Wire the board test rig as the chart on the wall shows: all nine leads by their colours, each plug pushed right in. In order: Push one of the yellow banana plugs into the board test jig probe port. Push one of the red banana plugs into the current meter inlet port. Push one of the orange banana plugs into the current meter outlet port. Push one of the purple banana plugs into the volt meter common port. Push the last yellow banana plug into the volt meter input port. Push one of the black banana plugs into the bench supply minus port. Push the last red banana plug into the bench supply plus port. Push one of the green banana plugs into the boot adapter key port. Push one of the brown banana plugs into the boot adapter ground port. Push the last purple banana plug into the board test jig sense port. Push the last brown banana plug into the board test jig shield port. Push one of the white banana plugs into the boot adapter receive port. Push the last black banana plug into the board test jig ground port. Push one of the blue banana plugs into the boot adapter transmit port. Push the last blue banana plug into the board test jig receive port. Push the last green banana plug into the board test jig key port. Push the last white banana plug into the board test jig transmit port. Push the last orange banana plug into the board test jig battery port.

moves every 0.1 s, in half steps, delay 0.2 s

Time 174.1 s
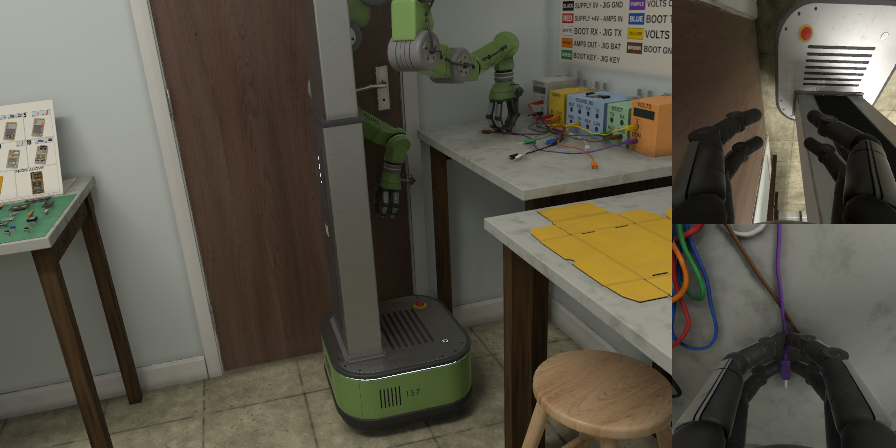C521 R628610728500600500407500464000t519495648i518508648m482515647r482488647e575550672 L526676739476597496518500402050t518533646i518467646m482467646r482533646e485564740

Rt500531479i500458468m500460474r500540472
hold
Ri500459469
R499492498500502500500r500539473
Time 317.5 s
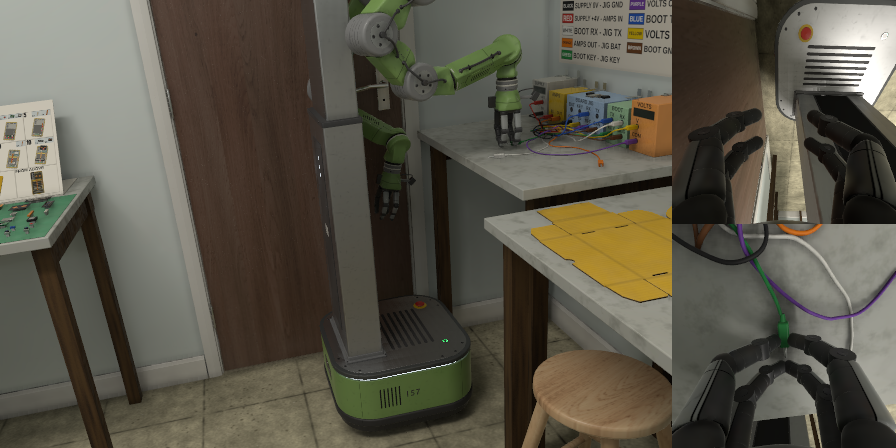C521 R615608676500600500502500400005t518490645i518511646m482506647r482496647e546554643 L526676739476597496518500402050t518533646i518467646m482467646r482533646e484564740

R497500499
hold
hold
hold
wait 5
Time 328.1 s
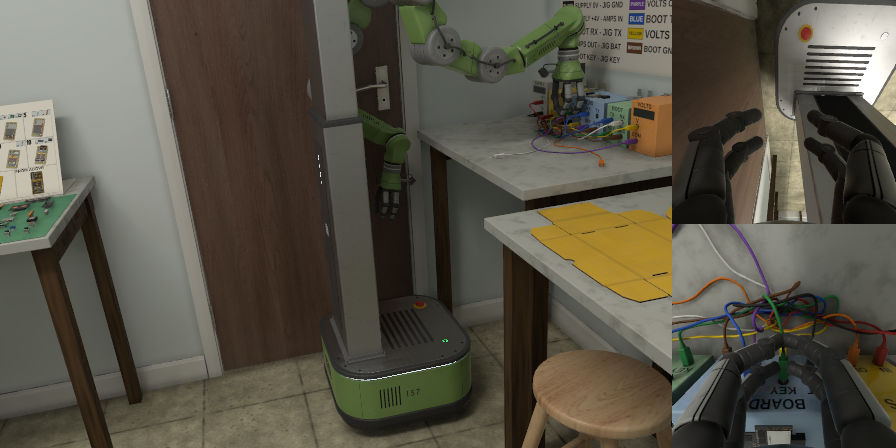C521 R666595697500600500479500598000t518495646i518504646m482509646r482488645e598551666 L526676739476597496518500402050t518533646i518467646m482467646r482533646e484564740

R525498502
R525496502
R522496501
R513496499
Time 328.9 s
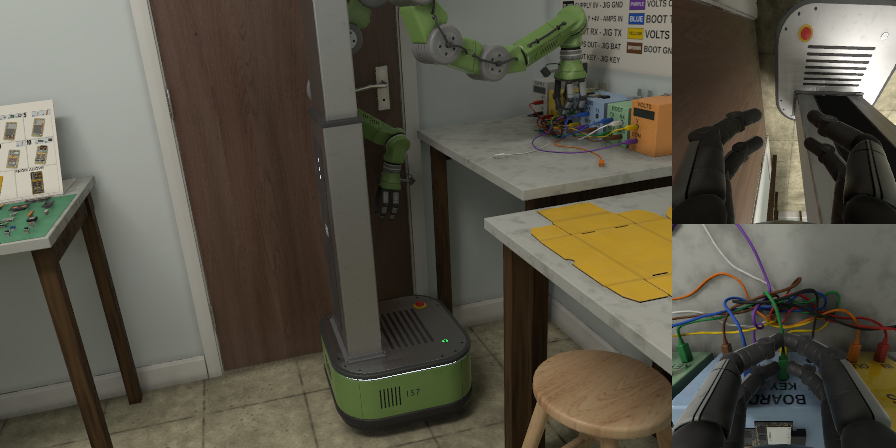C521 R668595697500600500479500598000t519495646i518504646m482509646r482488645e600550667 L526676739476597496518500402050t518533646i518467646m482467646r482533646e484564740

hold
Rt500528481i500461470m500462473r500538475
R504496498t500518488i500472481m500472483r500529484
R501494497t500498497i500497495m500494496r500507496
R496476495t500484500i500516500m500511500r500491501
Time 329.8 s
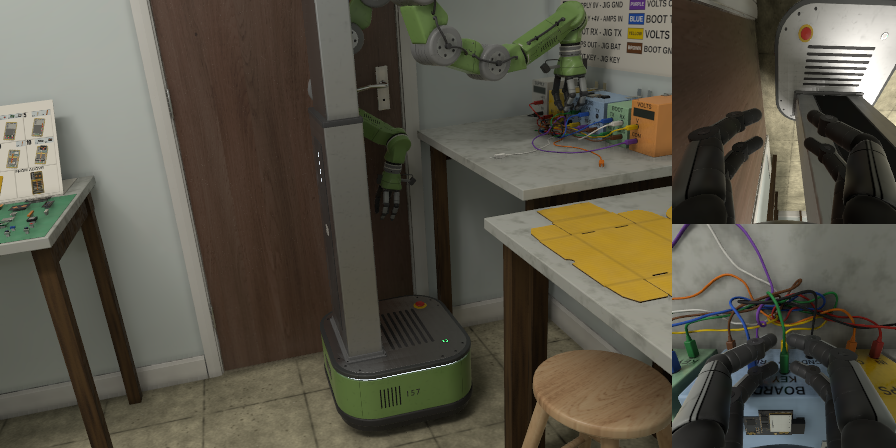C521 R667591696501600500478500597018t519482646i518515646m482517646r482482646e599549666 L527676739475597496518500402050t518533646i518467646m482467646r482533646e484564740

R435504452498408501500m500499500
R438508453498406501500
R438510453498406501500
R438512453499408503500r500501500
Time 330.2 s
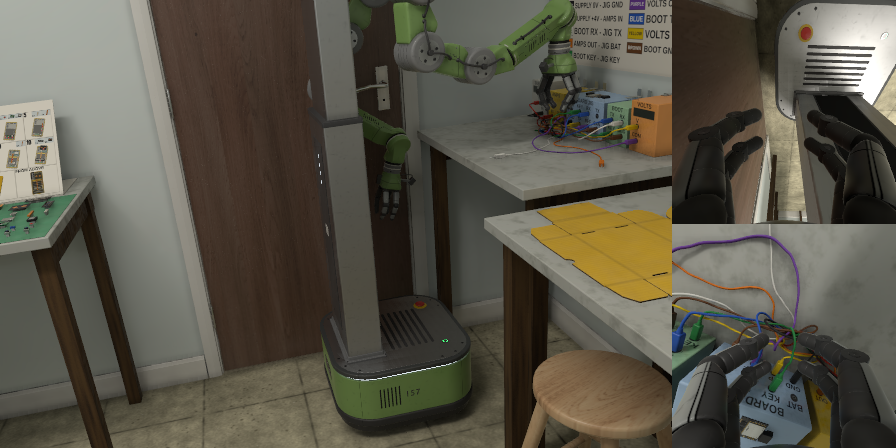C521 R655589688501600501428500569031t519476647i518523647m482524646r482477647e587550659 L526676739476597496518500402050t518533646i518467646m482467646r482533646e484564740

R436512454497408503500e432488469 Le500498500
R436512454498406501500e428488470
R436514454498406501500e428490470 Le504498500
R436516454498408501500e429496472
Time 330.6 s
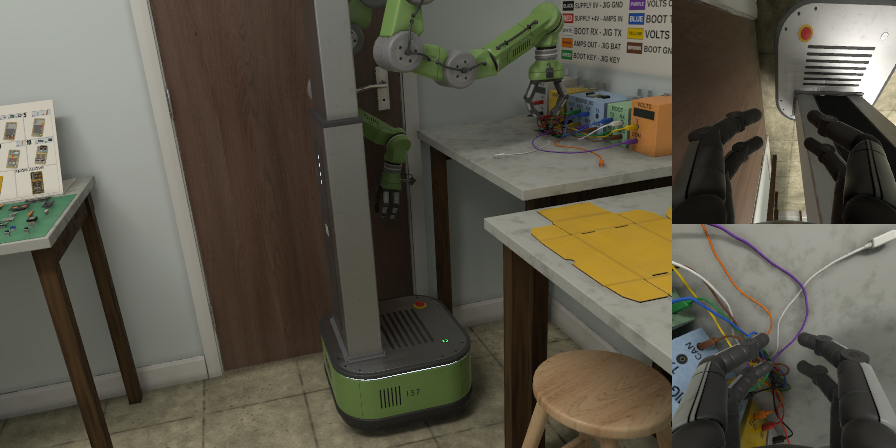C521 R644590679501600501402501518031t519476647i518523647m482523646r482477647e572550652 L526676739476597496518500402050t518533646i518467646m482467646r482533646e484564740

R437516455498408501500e431504476
R439514455498408501500e433508477
R439516455498408501500e435508480
R439516455498408501500e434506483
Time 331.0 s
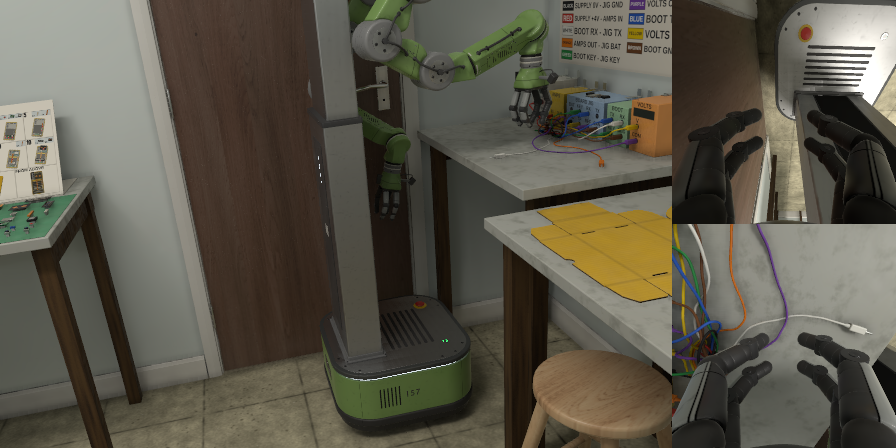C521 R629594668501600500417501444031t519476647i518523647m482523646r482477647e557549646 L526676739476597496518500402050t518533646i518467646m482467646r482533646e485564740

R440516456498408501500e435502487
R443518459499408503500e440508491 Le500500500
R452522464498412501500e449514494 Le502498499
R468528477498428501500e466512497
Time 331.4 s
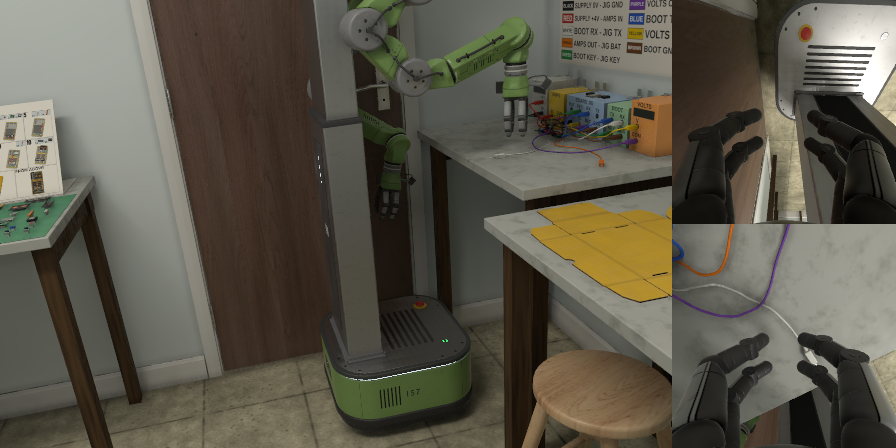C521 R616597659501600500470501405031t519476647i518523647m482523646r482477647e542550643 L526676739476597496518500402050t518533646i518467646m482467646r482533646e484564740

R484530489499448503500e482506499
R496520495499472503500e496502500
hold
hold
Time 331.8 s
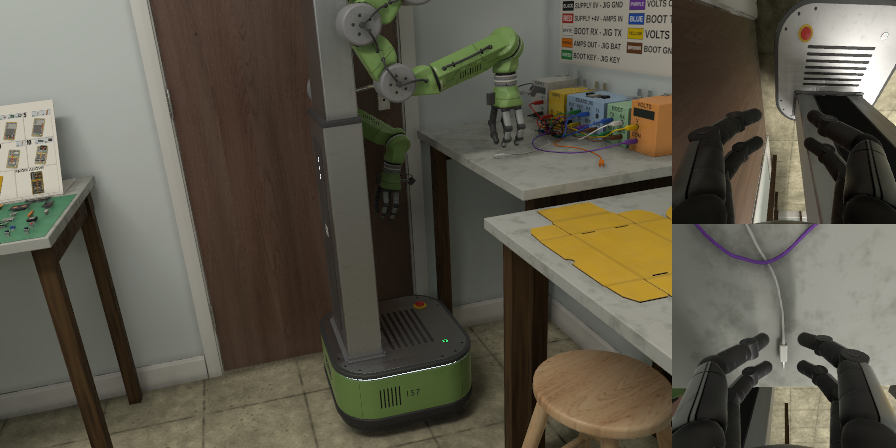C521 R609602653500600500522500403031t519476647i518523647m482523646r482477647e534553642 L526676739476597496518500402050t518533646i518467646m482467646r482533646e484564740

hold
R502522504500508500500t500504500i500497500m500498500r500503500
R504540505500514500500t500506500i500495500m500496500r500505500
R503538501500512500500t500506500i500495500r500505500
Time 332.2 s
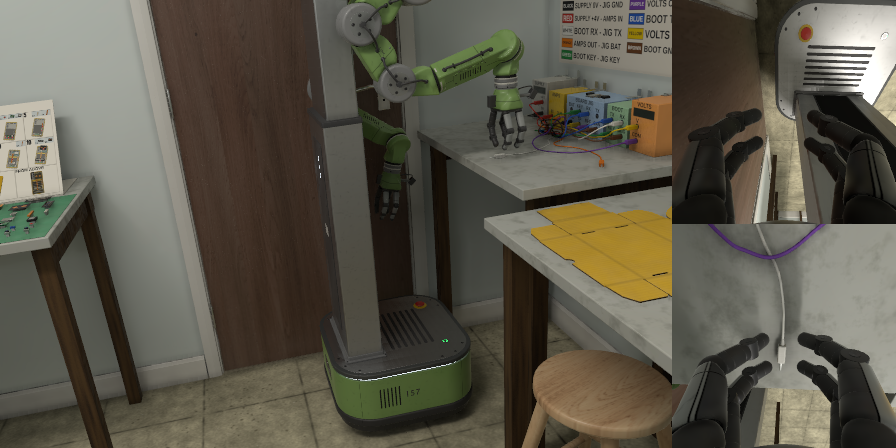C521 R609603653500600500526500404031t519476647i518523647m482523646r482477647e534553642 L526676739476597496518500402050t518533646i518467646m482467646r482533646e484564740

R502524499500508500500t500506500i500495500m500496500r500505500
R500512500t500506500i500495500m500496500r500505500
R500506500t500506500i500495500m500496500r500505500
Rt500506500i500495500m500496500r500505500
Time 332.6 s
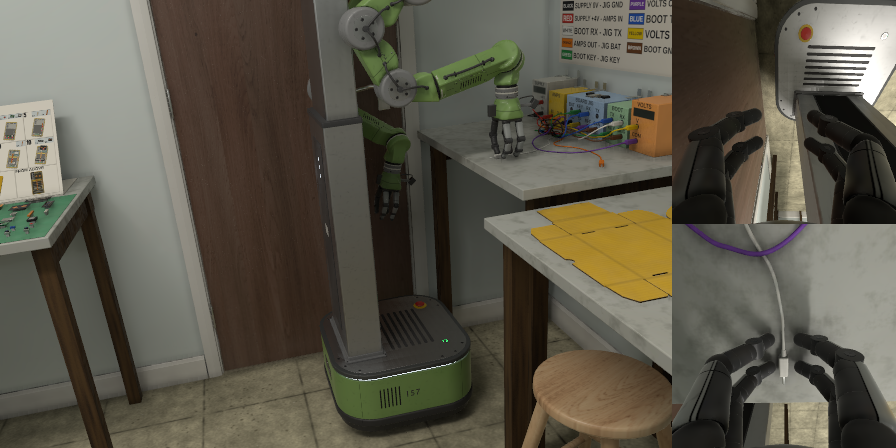C521 R609610654500600500519500402019t519484647i518518647m482519646r482483647e534556642 L526676739476597496518500402050t518533646i518467646m482467646r482533646e484564740

R499506498500500500500t500506500i500495500m500496501r500505500
Rt500506500i500495500m500496501r500505500
Rt500506500i500495500m500498500r500506500
Rt500505500i500495500m500500499r500501500
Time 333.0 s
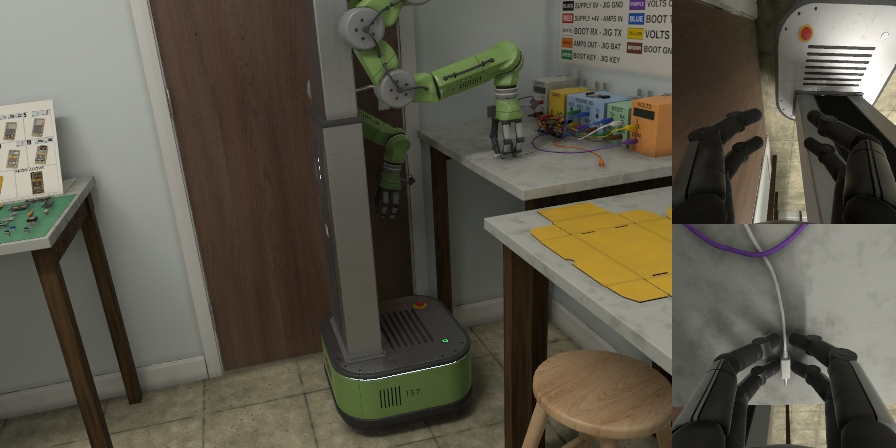C521 R609610654500600500518500402008t519489647i518513647m482515646r482487647e534556642 L526676739476597496518500402050t518533646i518467646m482467646r482533646e484564740

Rt500506499i500494499
Ri500493499r500500499
Ri500493499
Rt500508496i500490495m500493497r500509496
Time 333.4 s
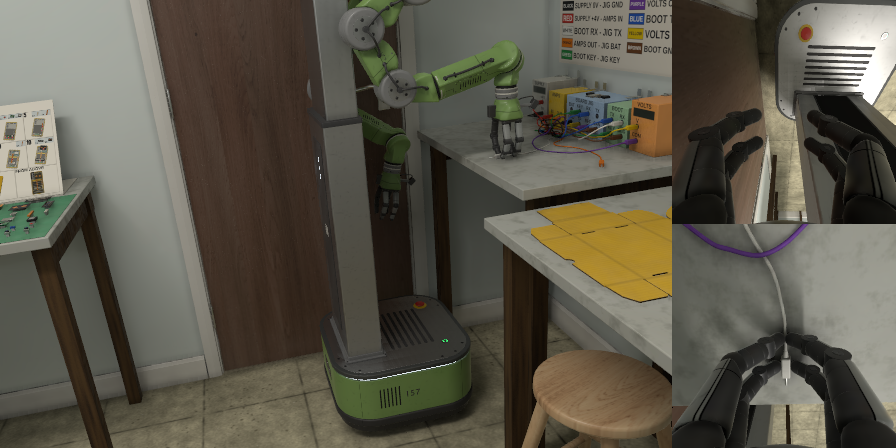C521 R609610654500600500518500402000t519494648i518509648m482515647r482489647e534556642 L526676739476597496518500402050t518533646i518467646m482467646r482533646e484564740

Rt500519489i500475485m500477489r500525487
Rt500529481i500462473m500464479r500537476
Rt500530479i500459470m500461475r500540472
Rt500528481r500539473
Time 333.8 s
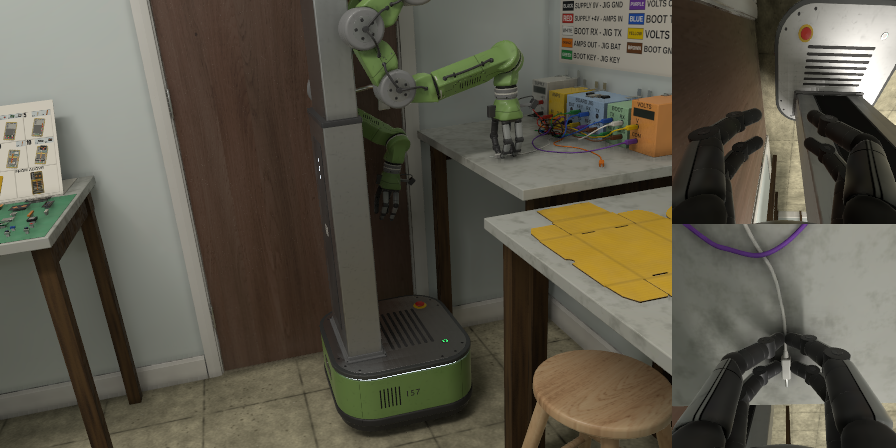C521 R609610654501600500518500402000t519494648i518509648m482514646r482490646e534556642 L526676739476597496518500402050t518533646i518467646m482467646r482533646e484564740

R499498498500502500500i500461472
R499482498500508500500
R504464500500524500500i500461471
R512454503500554500500
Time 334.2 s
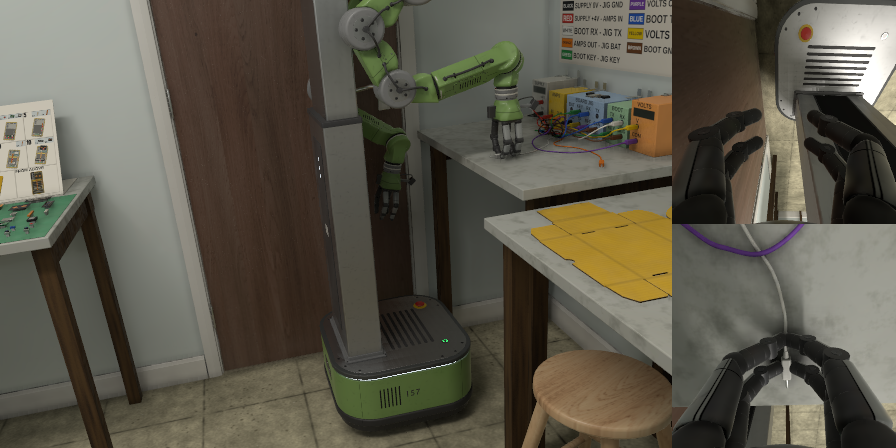C521 R609610654500600500518500402000t519498646i518506646m482513645r482492645e534556642 L526676739476597496518500402050t518533646i518467646m482467646r482533646e484564740

R524456509500578500500
R539464516501590502500
R553472521501592502500
R560478522501590502500
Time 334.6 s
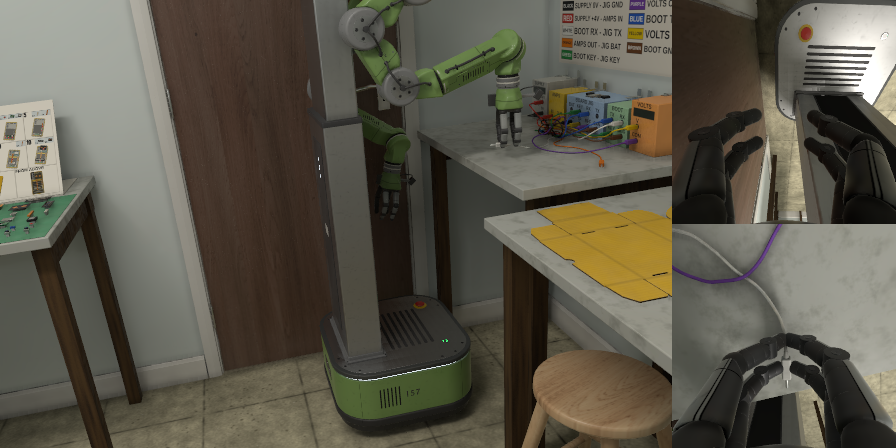C521 R612602655501600500482500402000t519498646i518507646m482513645r482492645e537555642 L526676739476597496518500402050t518533646i518467646m482467646r482533646e484564740

R560482522500590500500e567498513
R560484522500592500500e563490514
R560484522500592500500e562486512
R560484522500592500500e561490515
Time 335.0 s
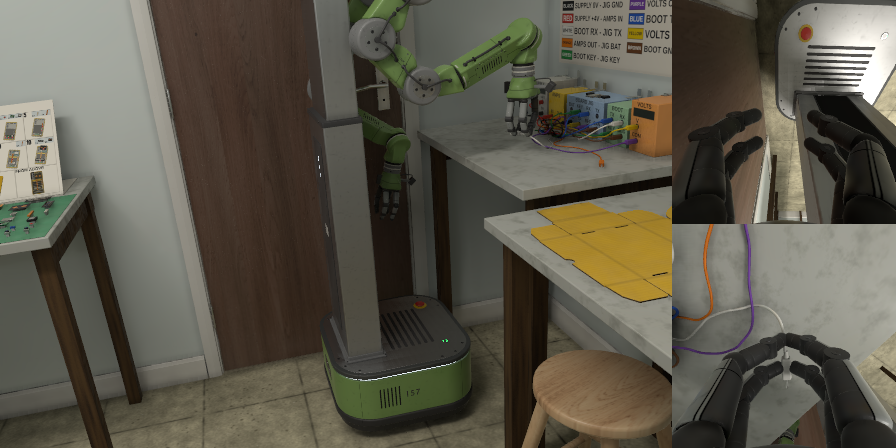C521 R623597659500600500425500434000t519498646i518507646m482513645r482492645e551556644 L526676739476597496518500402050t518533646i518467646m482467646r482533646e484564740

R560482522499590498500e561486515 Le500502500
R560484522499590498500e558486514
R560482522501592497500e558486514
R560482522502592499500e559486516
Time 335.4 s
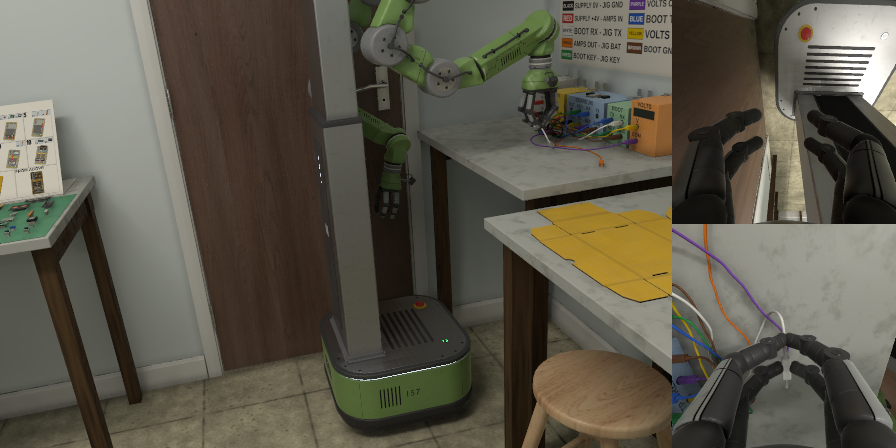C521 R636594664500600500400500495000t519498646i518507646m482513645r482492645e565553648 L526676739476597496518500402050t518533646i518467646m482467646r482533646e485564740

R557484521502592499500e559486516
R559486520499592498500e556486517
R557490521499592498500
R554498520501590497500
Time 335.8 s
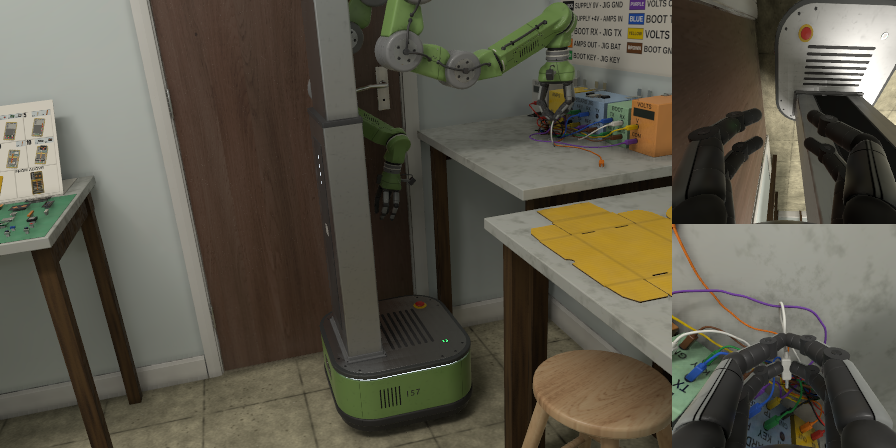C521 R649590669499600500419499558000t519498646i518507646m482513645r482492645e578550651 L526676739476597496518500402050t518533646i518467646m482467646r482533646e484564740

R548508516501580497500
R540516511502554499500
R527514508502526499500
R512508503501510497500
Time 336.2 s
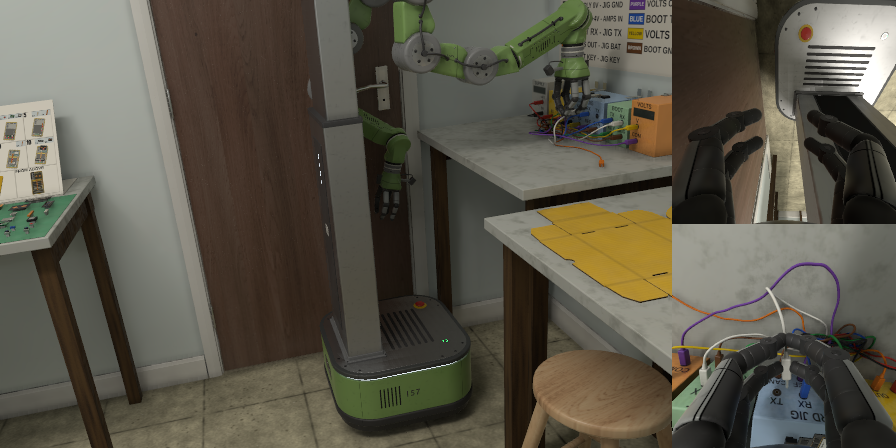C521 R661590673500600500470500595000t519498646i518507646m482513645r482492645e590550654 L526676739476597496518500402050t518533646i518467646m482467646r482533646e484564740

hold
hold
hold
hold
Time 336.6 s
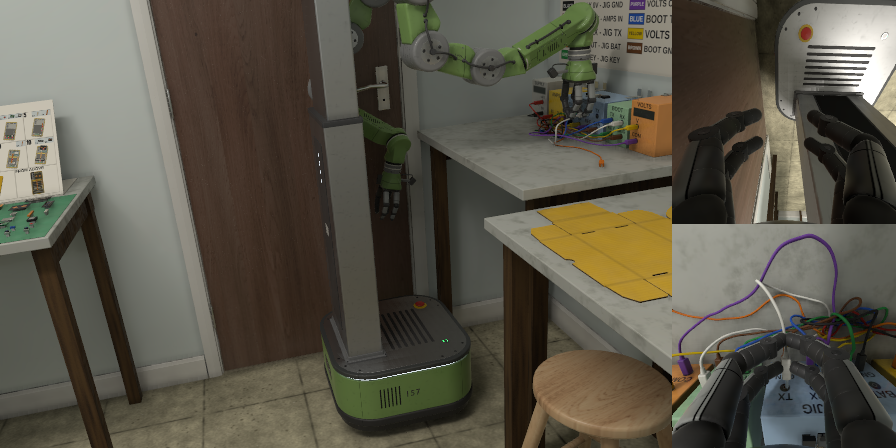C521 R665592674500600500482500598000t519498646i518507646m482513645r482492645e593551655 L526676739476597496518500402050t518533646i518467646m482467646r482533646e484564740

hold
R503506497
R507514497498500501500
R508512499
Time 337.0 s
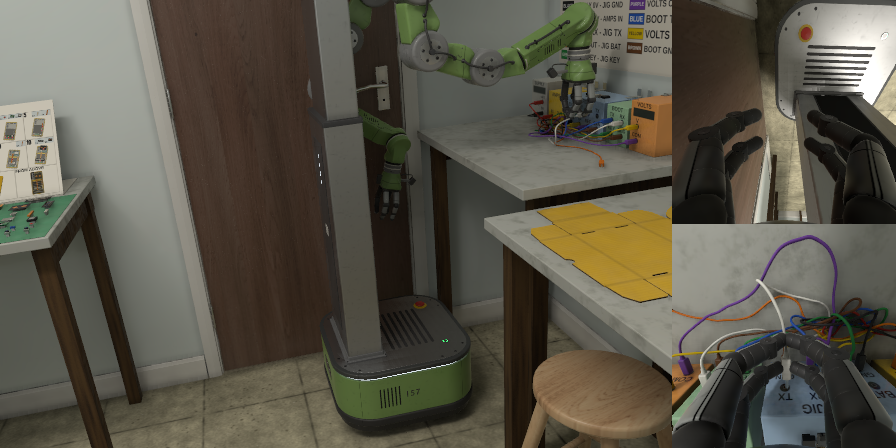C521 R665592674500600500482500598000t519498646i518507646m482513645r482492645e593551655 L526676739476597496518500402050t518533646i518467646m482467646r482533646e484564740

R509506500
R512504502
R512504502
R512500502
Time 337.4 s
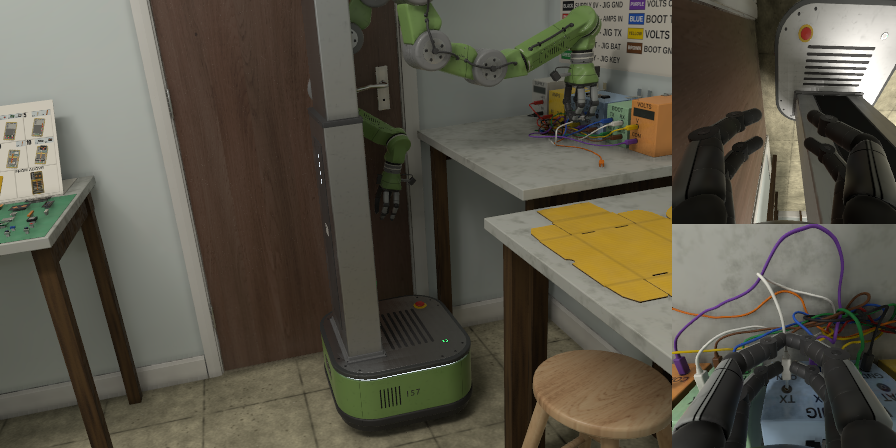C521 R667595674500600499482500598000t519498646i518507646m482513645r482492645e595551656 L526676739476597496518500402050t518533646i518467646m482467646r482533646e484564740

R509496500
R504496500
hold
hold
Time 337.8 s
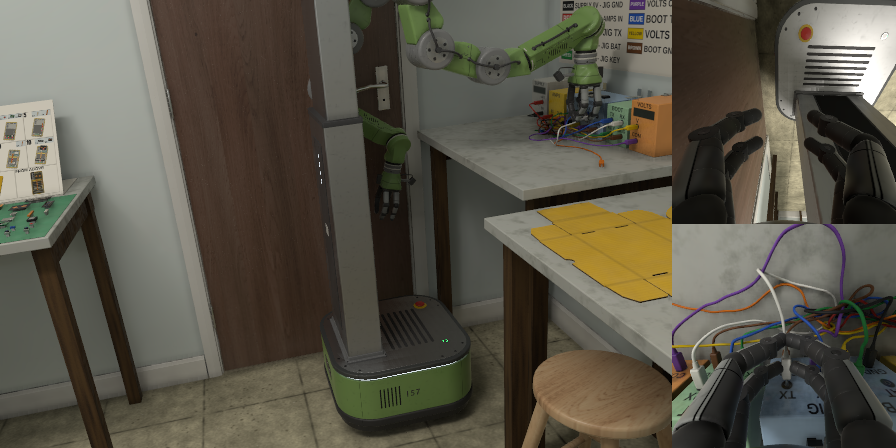C521 R669595674499600500482500598000t519498646i518507646m482513645r482492645e597550656 L526676739476597496518500402050t518533646i518467646m482467646r482533646e484564740

hold
R510496502
R517494504
R523494503
R526494504
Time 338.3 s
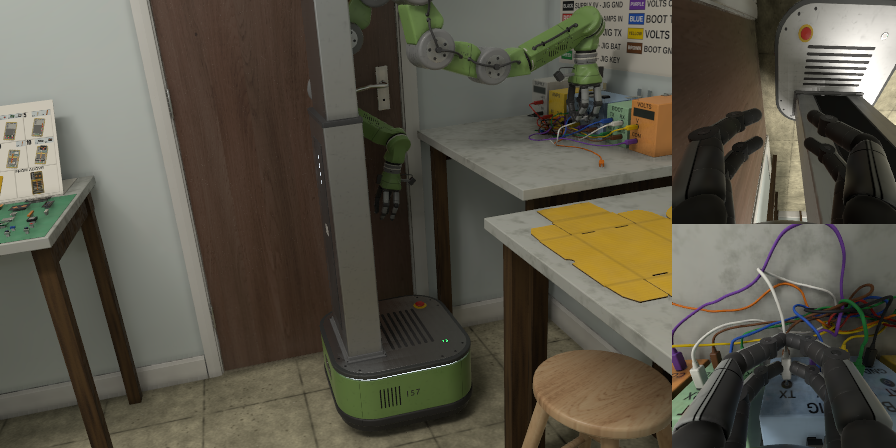C521 R670595674499600500482500598000t519498646i518507646m482513645r482492645e598550656 L526676739476597496518500402050t518533646i518467646m482467646r482533646e484564740

R526494504501500497500
R523496503
R523496503
R520496502
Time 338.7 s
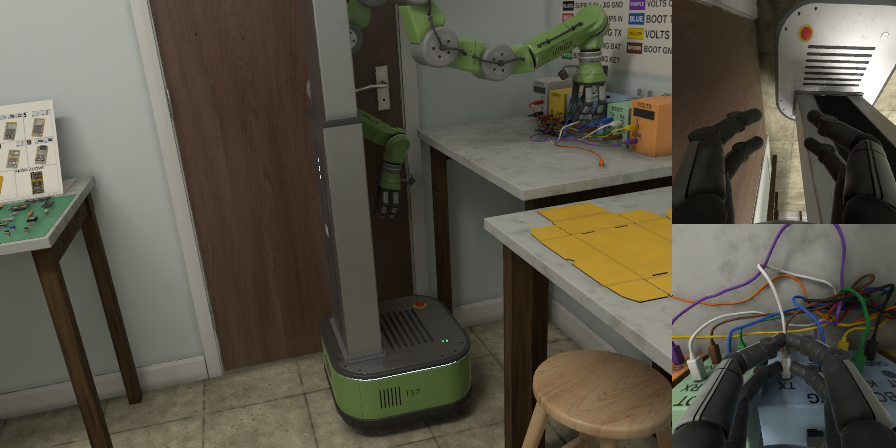C521 R672595675499600500482500598000t519498646i518507646m482513645r482492646e601548657 L526676739476597496518500402050t518533646i518467646m482467646r482533646e484564740

R512496502
R502496499
R502496499
hold
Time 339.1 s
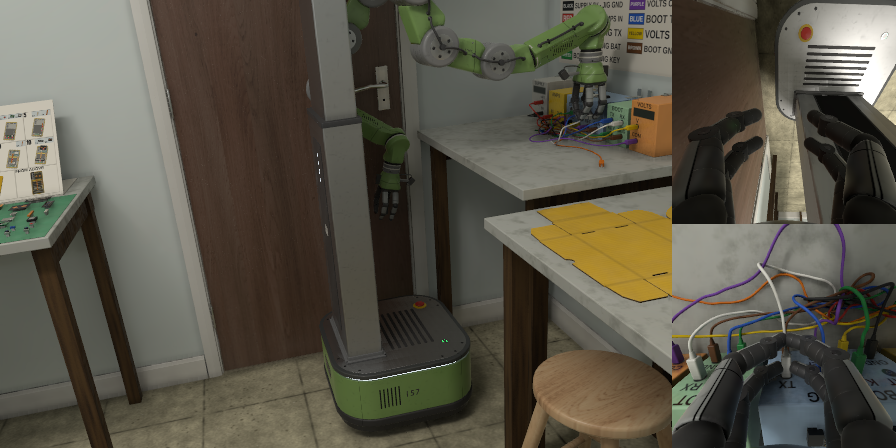C521 R673595675499600500482500598000t519498646i518507646m482513645r482492646e601548657 L526676739476597496518500402050t518533646i518467646m482467646r482533646e484564740

hold
hold
R503496501t499524484i500464475m500465479r500535477
R502494499t499507493i500483489m500481491r500517490
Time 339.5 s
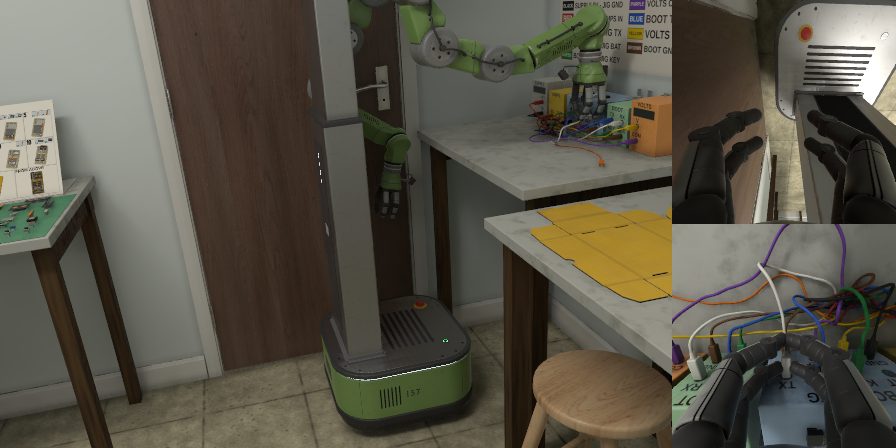C521 R672595675499600500482500598000t519498646i518507646m482513645r482492646e600549657 L526676739476597496518500402050t518533646i518467646m482467646r482533646e484564740

R498476496t499487499i500507498m500502499r500494499
R494458485499506498500t500480501i500516501m500510501r500486501
R486460452499538498500t500482502i500519502m500510501r500484501
R475480417500572500500t500491501i500512502m500509502r500489502
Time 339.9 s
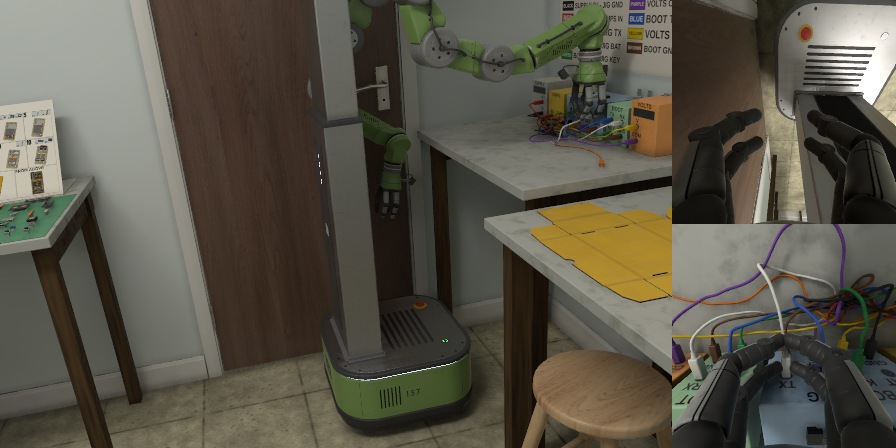C521 R672594675499600500482500598000t519495645i518506645m482514646r482491646e600549657 L526676739476597496518500402050t518533646i518467646m482467646r482533646e484564740

R473492398500588500500m500503501e475508457
R475500393501592502500e473500457 Le504496500
R475504393501594502500e474496459 Le503500501
R476506395498592501500e476502460
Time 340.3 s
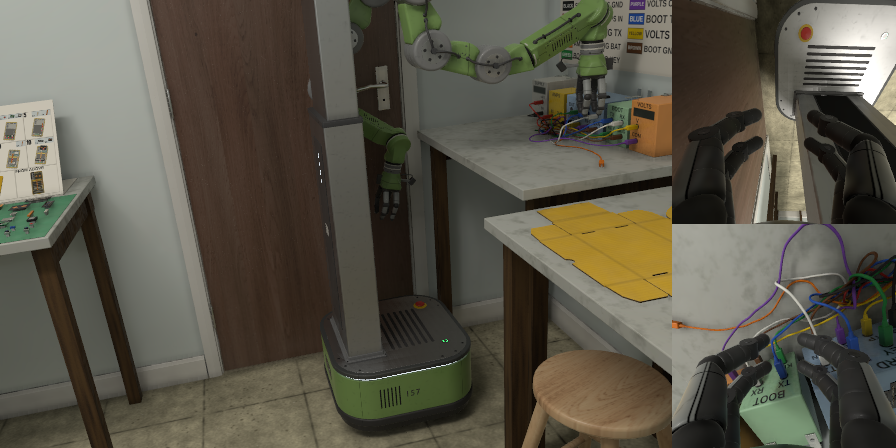C521 R669588660501600500524500597030t518477646i518523646m482523647r482477647e596549650 L526676739476597496518500402050t518533646i518467646m482467646r482533646e484564740

R476502395498592501500e478500464 Le500502500
R474504396498592501500e482504464
R474508396498592501500e485506465
R477516401498590501500e486510469
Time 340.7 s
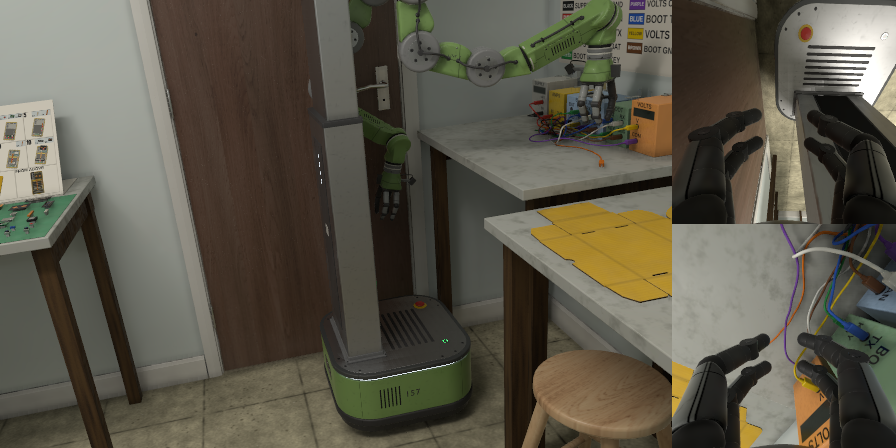C521 R664589637500600500580500560030t518477646i518523646m482523647r482477647e590549642 L526676739476597496518500402050t518533646i518467646m482467646r482533646e485564740

R483540425500590500500
R487564451500588500500
R494564476498572501500
R497550493497548499500
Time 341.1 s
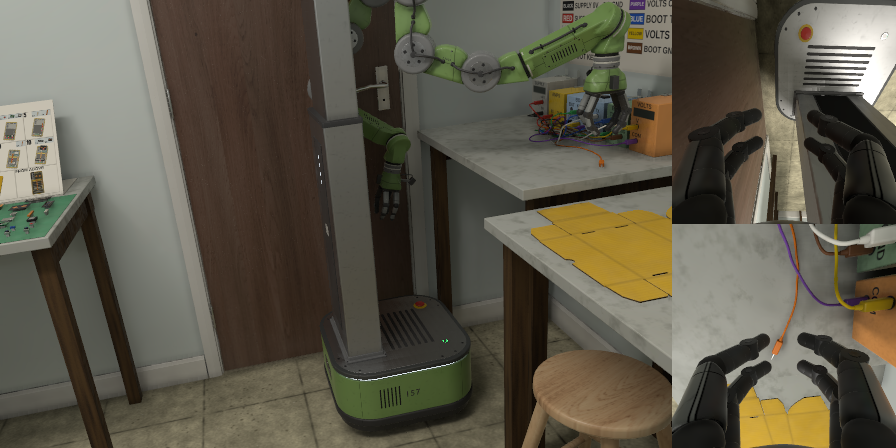C521 R659594618500600500600500497030t518477646i518523646m482523647r482477647e588552635 L526676739476597496518500402050t518533646i518467646m482467646r482533646e484564740

R499526503499524498500
R497508503499508498500
R498498501
hold
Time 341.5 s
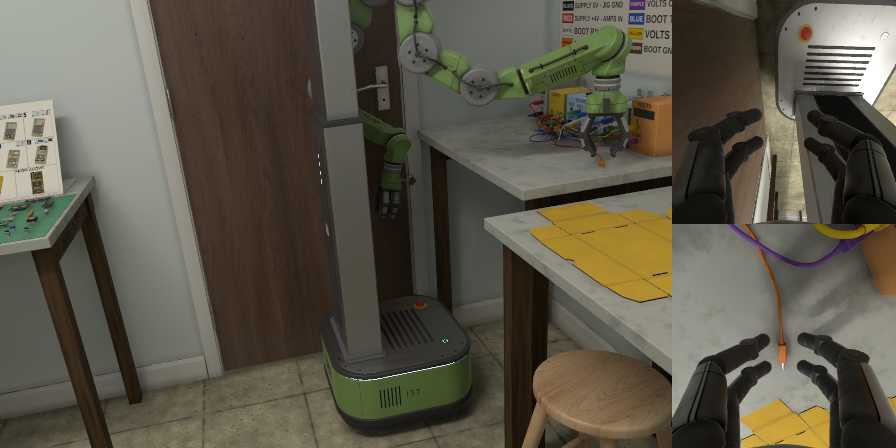C521 R659604614499600500592501460030t518477646i518523646m482523647r482477647e587559634 L526676739476597496518500402050t518533646i518467646m482467646r482533646e484564740

hold
hold
R500514509500498500500t500504500i500495500m500494500r500506500
R500528515500496500500
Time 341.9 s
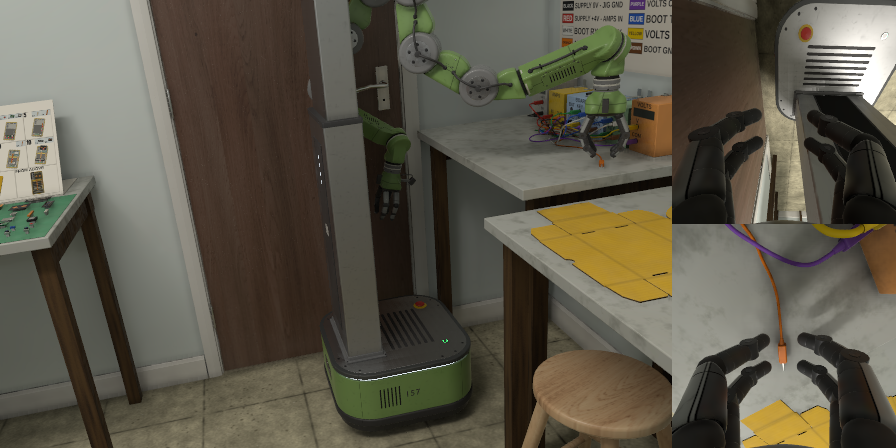C521 R659604614500600500591500459030t518477646i518523646m482523647r482477647e586559634 L526676739476597496518500402050t518533646i518467646m482467646r482533646e484564740

R500530511500496500500t500504500m500494499r500506499
R500520504t500504500i500495500m500494499r500506499
R498510501t500504500m500495500r500505500
R497504499t500504500i500495500m500496500r500504500
